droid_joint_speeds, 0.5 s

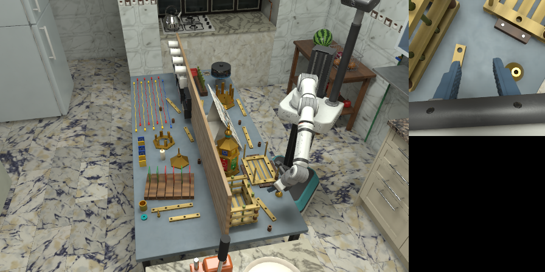R joints -20 73 45 -27 80 -52, 735 136 119, -9 -51 -86, -99 16 1, 42. Torso joints 600. Base. Camera 1823 480 1369, -62 -45 -64, -58 81 0

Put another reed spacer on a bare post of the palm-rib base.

[-0.07, -0.07, 0.21, -0.44, -0.77, -0.96, 0.62, 0.000, 0.000, 0.000, 0.000]
